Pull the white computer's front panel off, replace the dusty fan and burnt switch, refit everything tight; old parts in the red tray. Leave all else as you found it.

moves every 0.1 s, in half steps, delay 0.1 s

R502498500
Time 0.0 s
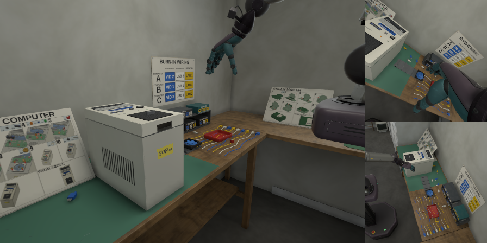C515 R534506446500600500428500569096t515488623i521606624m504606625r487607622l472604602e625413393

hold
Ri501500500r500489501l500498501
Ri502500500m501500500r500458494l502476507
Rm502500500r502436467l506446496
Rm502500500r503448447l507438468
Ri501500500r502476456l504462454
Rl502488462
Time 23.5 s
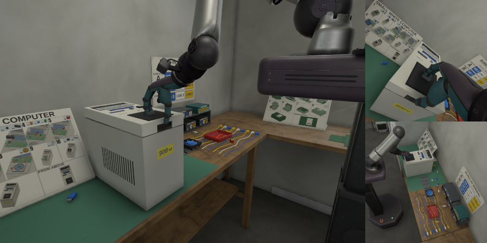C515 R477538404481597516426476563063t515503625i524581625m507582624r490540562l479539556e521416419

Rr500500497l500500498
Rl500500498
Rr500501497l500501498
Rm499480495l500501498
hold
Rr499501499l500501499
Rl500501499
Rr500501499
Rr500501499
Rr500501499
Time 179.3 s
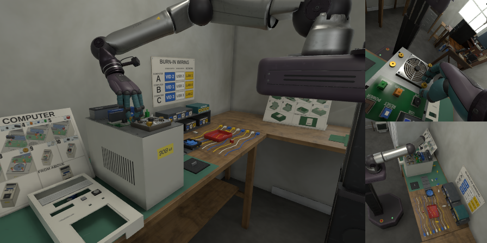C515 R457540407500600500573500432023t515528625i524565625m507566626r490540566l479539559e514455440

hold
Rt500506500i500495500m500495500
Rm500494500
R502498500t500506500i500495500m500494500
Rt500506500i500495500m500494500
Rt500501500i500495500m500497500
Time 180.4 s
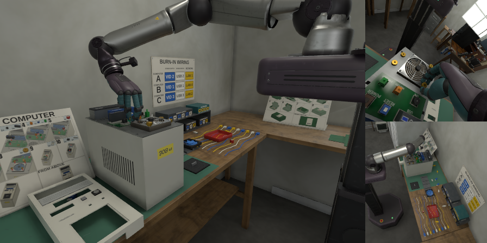C515 R457540407500600500584500446009t516535624i524558625m506559626r490540565l479539559e511456436

R504498499500358500500t500513496i499494498m500493497r500500497
R504498499502350498500t500515496m500492497r500500497l500500497
R504496499502346498500t500516495i498493498
R504496499502344498500r500500497
R504498501502344498500r500500497l500501498
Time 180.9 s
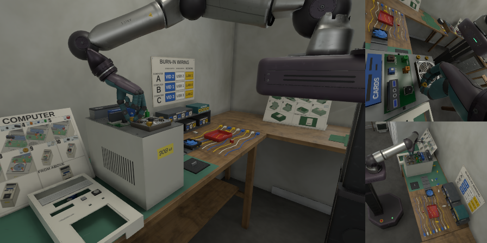C515 R457540407499600500593501538008t516535625i524557625m506558626r491540561l479539555e506450426

R504498501502344498500l500501498
R504498501502344498500
R506498501502344500500r499501498l500501498
R506498501500344500500
R506498501500344500500e568438552
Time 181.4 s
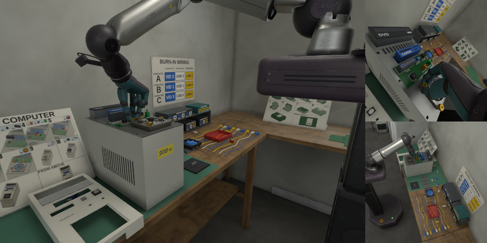C515 R457540407500600500513500599008t515535625i523557625m506558626r490540557l479540552e512437428

R506498503502344500500r500502499l500501499
R506498503502344500500
R506498503502344500500e593460571
R506498501500344500500
R506498503500350500500
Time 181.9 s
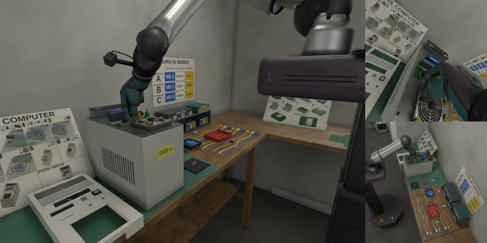C515 R457540407500600500420500560008t515534625i523556625m506557625r490542556l478542551e528427440

R506500503500358500500
R506500503500370502500
R504500503498378502500
R501498504498380502500
R501496504498378502500
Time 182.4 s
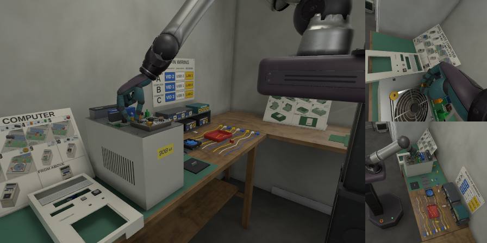C515 R458540407500600501404500472008t515535625i523557625m506557625r490542556l478542551e533418436

R501496504498370500500t500517494m500495498r500501500
R501498504498364498500
R502498502500358498500e434554480
R502498502500352498500
R502498502500348498500
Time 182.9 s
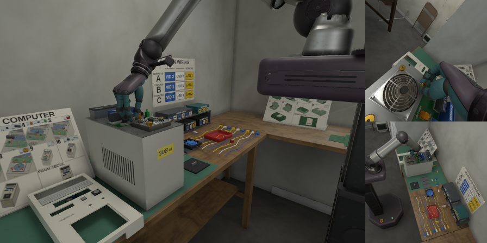C515 R458540407499600500462500407008t516535625i524557626m506557625r490543556l478542550e522424430

R500498502500346498500t498516494i499493497e421582462
R500498500502346498500
R500498500502346498500
R500498498502346498500
R500498498503348496500
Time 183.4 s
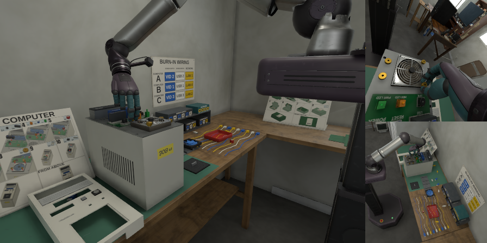C515 R457540407498600500561501421007t514536624i524557625m506558626r490543556l478542550e508437421

R500498498501362496500
R502498498501384496500e472518449
R502498498500422498500
R502498498
Rt502515495m500493497
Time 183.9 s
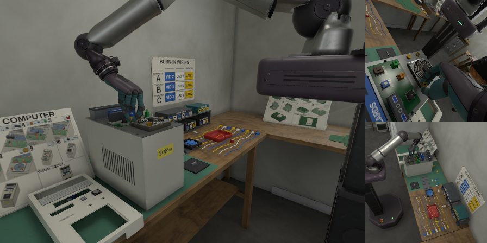C515 R457540407500600500599500489007t513536624i524557625m506559626r490543556l478542550e503441412

hold
hold
hold
Rt501508498i499496499m500496499
R504498499500506500500t499500500i500499500m499500500
R504498501500532500500t500498500i500502500m500502500
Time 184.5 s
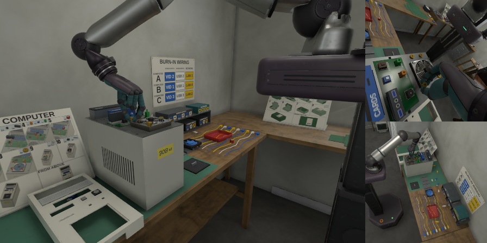C515 R457540407500600500600500493008t514535624i524557625m506559626r490543556l478542550e503441411

R502498500500564500500t500496500i500504500m500504500
R502496500500600502500t500494500i500507500m501507500r500499502l500499501
R504492503500628502500t501494500i499508500r500500504l501498505
R504490503500646502500t501497500m500503500r500499504l500499504
R506488503498656500500i499502500m500500499r500497504l501498504
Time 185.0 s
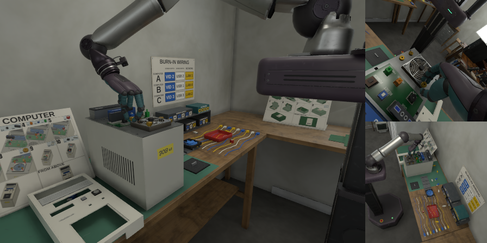C515 R457540407499600501582501443023t514528625i524565625m506566626r490543559l478540553e507439421

R504490501498660500500i500499500r500498504l500499504
R504492501498662502500r500499505l501499504
R504494501498662502500l500501503
R504494503498662502500l500500502e581418524
R506496503498658502500r500500501l500500501
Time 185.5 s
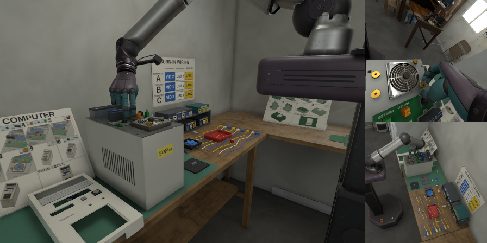C515 R457539407500600501489501401022t515528625i524565625m506565625r490540565l479539559e522425431

R506496503500654502500
R508498503500648502500
R509500506500646500500
R511500506500646500500e539506545
R511500504500648498500e516522539
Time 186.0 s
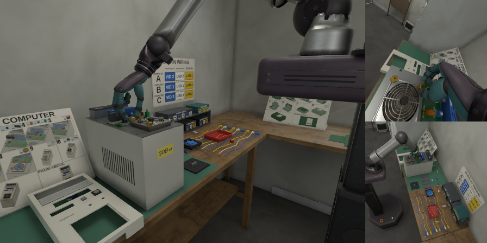C515 R456539407499600499409499458022t515528625i524565625m506565625r490540566l479539559e533417435

R510498502502652500500e481528513
R506496499502656500500e449528479
R506496499504658501500
R507496497504660501500
R507498497504660499500e410544432
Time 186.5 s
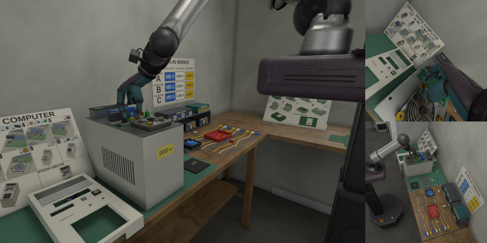C515 R457539407500600499418501557022t515528625i524565625m506565625r490540566l479539559e525422432

R507496497502660498500
R507498497502660498500
R507498497502660498500
R507498495500660498500
R507498495500660498500
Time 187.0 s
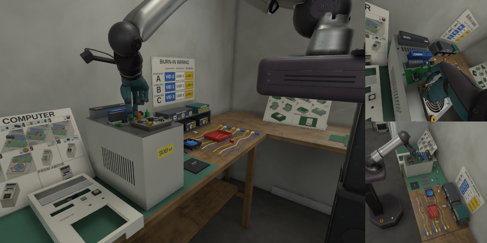C515 R457539408499600500512501599022t515528625i524565625m506565625r490540566l479539559e511434422

R505498497500660498500
R505498497500660498500
R502498498500660498500
R504500499498658500500e495566540
R504502501498658500500
